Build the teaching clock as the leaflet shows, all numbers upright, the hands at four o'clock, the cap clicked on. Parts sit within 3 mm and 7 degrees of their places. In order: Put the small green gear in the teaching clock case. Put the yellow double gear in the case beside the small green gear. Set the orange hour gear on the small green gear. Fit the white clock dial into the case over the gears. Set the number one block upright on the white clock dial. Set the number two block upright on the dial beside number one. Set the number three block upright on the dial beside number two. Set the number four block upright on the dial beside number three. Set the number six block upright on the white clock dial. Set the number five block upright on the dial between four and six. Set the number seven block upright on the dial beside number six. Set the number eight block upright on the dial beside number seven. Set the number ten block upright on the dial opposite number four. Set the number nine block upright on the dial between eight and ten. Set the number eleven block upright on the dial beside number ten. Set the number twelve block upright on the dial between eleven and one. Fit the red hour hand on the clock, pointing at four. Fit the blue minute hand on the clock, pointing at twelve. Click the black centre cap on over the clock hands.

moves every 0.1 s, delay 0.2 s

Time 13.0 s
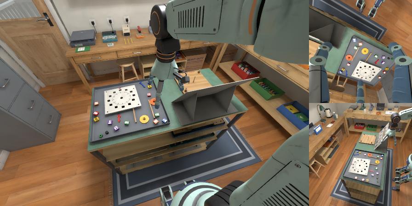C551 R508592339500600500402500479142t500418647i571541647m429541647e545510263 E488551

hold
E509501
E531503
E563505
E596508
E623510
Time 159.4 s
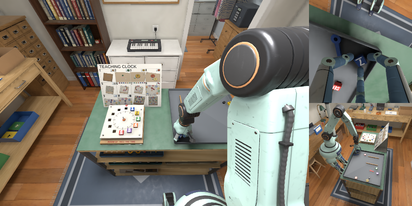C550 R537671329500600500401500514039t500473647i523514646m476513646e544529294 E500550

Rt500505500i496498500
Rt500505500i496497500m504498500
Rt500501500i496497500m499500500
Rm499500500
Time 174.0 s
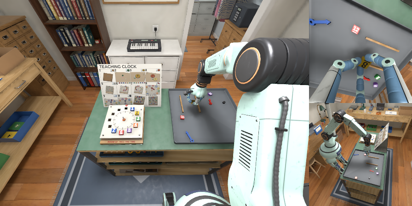C550 R561648373499600499514501599016t500494645i519510646m482510646e555535301 E500550

R441500485500477501500
R439500484500475501500
R441500485500476502500
R441500485500477502500
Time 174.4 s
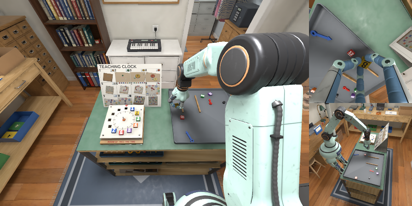C550 R531648365498600499472500596016t500494645i519510646m482510646e543532297 E500550

R439500485500476502500
R439500484500476501500
R440500485501476501500
R440500485501476502500
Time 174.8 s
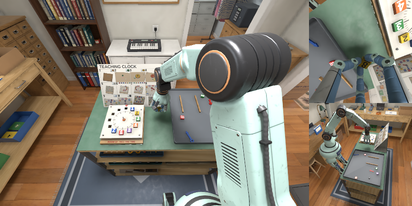C550 R508648359497600499443500582016t500494645i519510646m482510646e532532295 E500550

R441500485500477502500
R439500484500476502500
R439500484501476502500
R440500484501476502500
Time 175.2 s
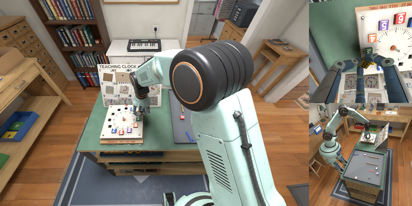C550 R478648351496600498415498553016t500494645i519510646m482510646e520535293 E500550

R442501485501476501500
R441502485501476501500
R449510487501480502500
R464522491500486502500
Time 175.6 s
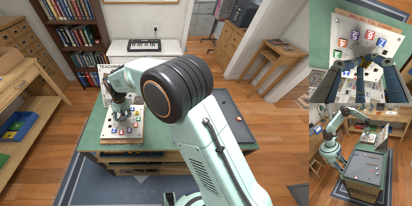C550 R455648345496600498403496523016t500494645i519510646m482510646e507541291 E500550

R481526495500492501500t500504498i488496495
R493520498
R499511500
hold
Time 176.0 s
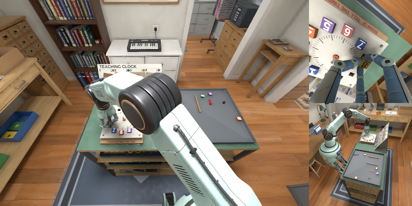C550 R436654340495600497400495496016t500494645i519510646m482510646e497551291 E500550

R500501501
hold
hold
R500502501500500501500
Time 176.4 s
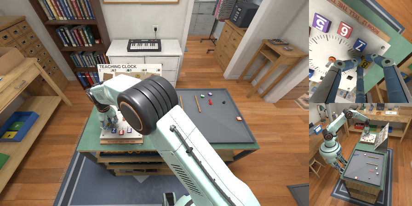C550 R435659339495600497400495495016t500494645i519510646m481509646e496552292 E500550

R500504501500500502500
R500505501
R500505501
R500505500
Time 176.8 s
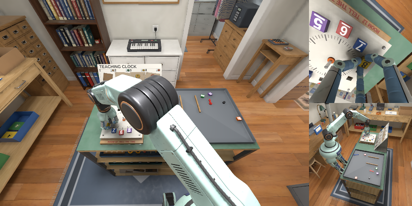C550 R435660340493600497400493495016t500494645i519510646m481509646e496553292 E500550

R500505500
hold
R500501500
hold
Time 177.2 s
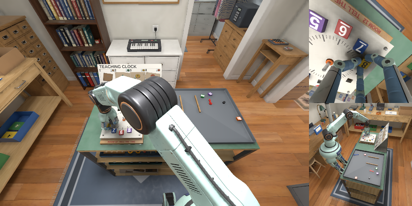C550 R435662340493600497400493495016t500494645i519510646m481509646e496554293 E500550

hold
Rt500502500i494497498m506498498
Rt500499500i499500500m501500500
Rt500498500i502501500m498501500
Rt500496500i503502500m496502500
Rt500485500i508505500m492505500
Rt500484500i508505500m492506500
Rt500481501i503503500m496503501
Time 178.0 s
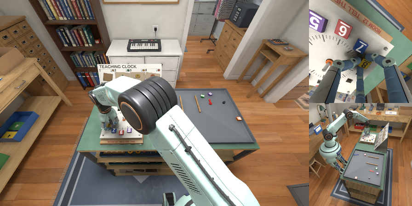C550 R435662340493600497400493495021t500492645i521511647m479510646e495554293 E500550

Rt500485501i497499500m502500500
R500496500t500487501i496498500
R500489500t500490501
R509481501500501500500t500500501
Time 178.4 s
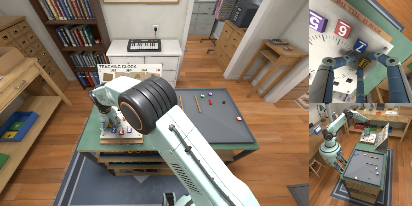C550 R435662340493600497400493495041t500476645i527515647m473515646e495554293 E500550

R525476502500503500500t500506501m501500500
R542481504500506499500
R555492505500508499500t500504500
R560498506499509499500t500502500
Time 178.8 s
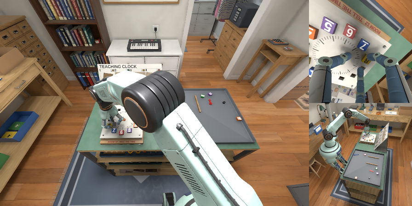C550 R438656340493600498400493496042t500467646i523513647m476514646e500547291 E500550

R563500506499509499500
R561500506499509498500
R561500506500509498500
R561501506500509499500
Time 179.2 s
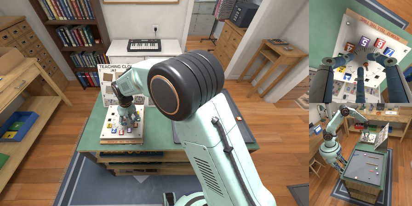C550 R465652343493600498401494510038t500473647i523513647m476514646e514536291 E500550

R563501505499509499500
R563500505499509498500
R561500506500509498500
R562500507500509498500
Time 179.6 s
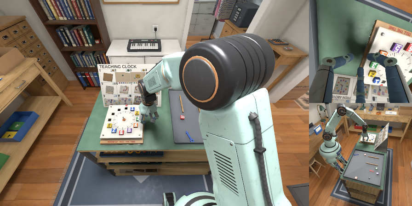C550 R489652345494600499403494522038t500473647i523513647m476514646e527530291 E500550

R561500506499508498500
R561500506500509499500
R562500506500509499500
R562500506500509498500
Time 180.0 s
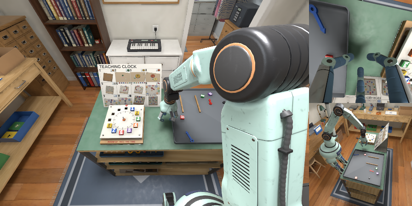C550 R520652348495600499407496537038t500473647i523513647m476514646e539527291 E500550

R561500506500509498500
R561500506500509498500
R563500506500509498500
R563500506500509498500
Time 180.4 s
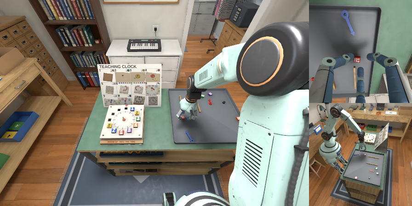C550 R543652351496600499412497548038t500473647i523513647m476514646e551526291 E500550

R562500506500509499500
R561500506500509499500
R561500506500509498500
R563500506500509498500
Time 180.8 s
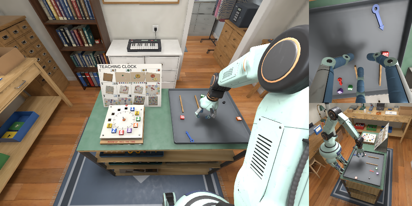C550 R574652354497600500421498561038t500473647i523513647m476514646e562528293 E500550

R561500506500509498500
R561500506500509499500
R561500506500508499500
R561503506500509498500
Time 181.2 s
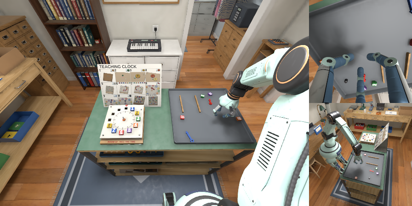C550 R598652356498600500429499570038t500473647i523513647m476514646e575533296 E500550

R560506505500509498500
R549514504500507499500
R534526503501505499500
R517530502
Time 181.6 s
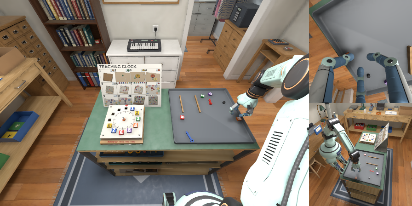C550 R628653359499600499440500580038t500473647i523513647m476514646e588542299 E500550

R505522501
R500512501
R499505500
hold
